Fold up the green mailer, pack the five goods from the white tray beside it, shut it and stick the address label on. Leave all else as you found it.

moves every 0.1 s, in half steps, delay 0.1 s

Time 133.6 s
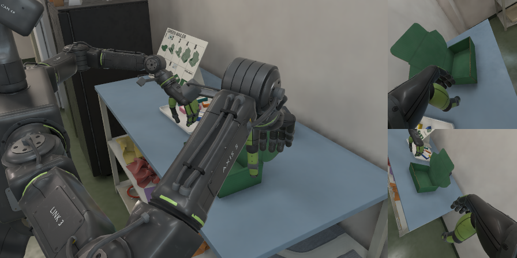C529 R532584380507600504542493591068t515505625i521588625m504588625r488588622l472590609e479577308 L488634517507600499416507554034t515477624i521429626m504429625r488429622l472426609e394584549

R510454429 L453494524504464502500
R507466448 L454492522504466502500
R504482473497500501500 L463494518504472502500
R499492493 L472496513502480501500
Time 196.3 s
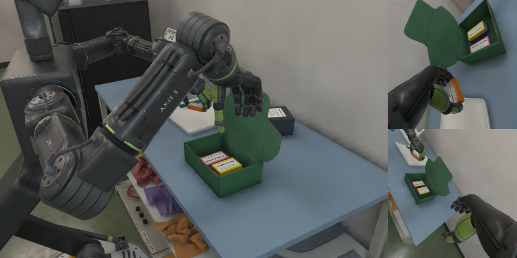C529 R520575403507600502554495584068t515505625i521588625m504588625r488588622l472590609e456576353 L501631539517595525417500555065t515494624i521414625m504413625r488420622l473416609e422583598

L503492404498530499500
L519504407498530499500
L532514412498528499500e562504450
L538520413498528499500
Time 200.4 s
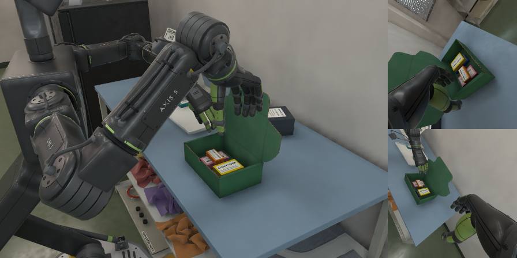C529 R520575403507600502554495584068t515505625i521588625m504588625r488588622l472590609e455576353 L506634516527595514453501588051t515487625i521421625m504421625r487420622l473419609e433585591

L460494601t500498500i500501500m500501500e421494553
L460490601t500491499i500505500m500502500
L462492601t500501500i500499500m500499500
L470496604502498501500
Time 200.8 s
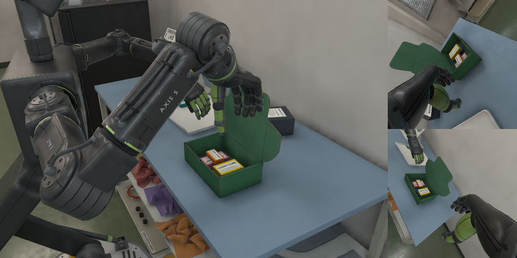C529 R520575403507600502554495584068t515505625i521588625m504588625r488588622l472590609e456577353 L499633535527595514453501588045t515483624i521423625m504423625r487420622l473419609e419584599

L476502604
L488508605
L498516606500498500500e459502510
L504520606
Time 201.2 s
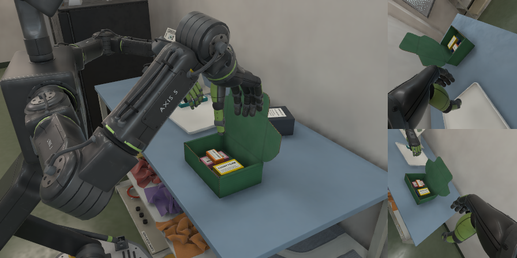C529 R520575403507600502554495584068t515505625i521588625m504588625r488588622l472590609e456576353 L494634559527595514452500588047t515484624i521421625m504422625r487420622l473419609e402585605

L507520605
L505522604502498501500
L507520605
L505520604
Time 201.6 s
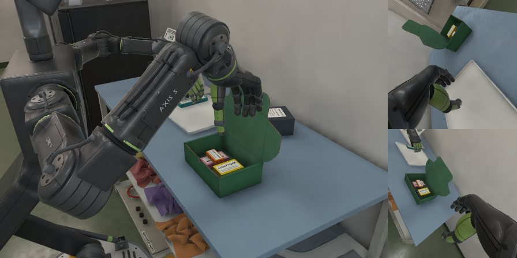C529 R520575403507600502554495584068t515505625i521588625m504588625r488588622l472590609e455576353 L495639582527595515451500587047t515484624i521421625m504422625r487420622l473419609e400588605

L506518602500498500500
L506520602e525508495
L506518602e530504493
L505514585
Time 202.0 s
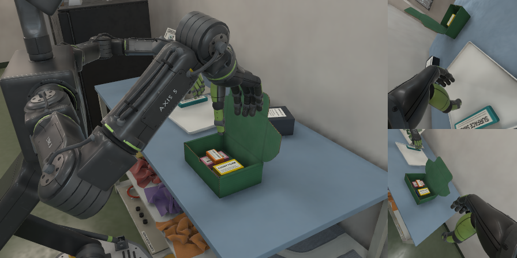C529 R520575403507600502554495584068t515505625i521588625m504588625r488588622l472590609e455576353 L497643604527595514450501587048t515484624i521421625m504422625r487420622l473419609e404590604

L504510562
L501504532
L499500510
hold
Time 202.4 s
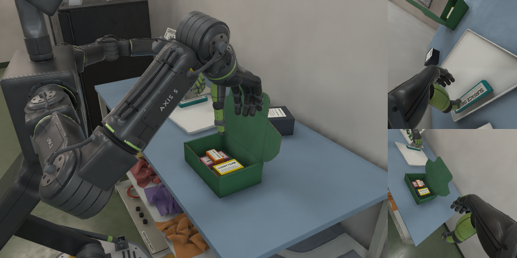C529 R520575403507600502554495584068t515505625i521588625m504588625r488588622l472590609e455576353 L498645616527595514450501587048t515484624i521421625m504422625r487420622l473419609e408591603

hold
L511512485498498499500t500505500i500496500m500495500r500496500l500496500
L522526471495498496500t500517500i500484500m500483500r500484500l500489499
L526534464491500495500t500525500i500474499m500476501r500474500l500481495
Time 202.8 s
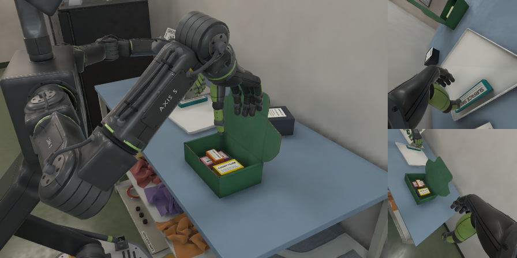C529 R520575403507600502554495584068t515505625i521588625m504588625r488588622l472590609e455576353 L499647613527595514450502586052t515487624i521419625m504419625r487418622l473416609e409593602

L525528468491500495500t500523499m500478500r500478499l500484495
L515516478r500488499
L502504492l499495497
hold
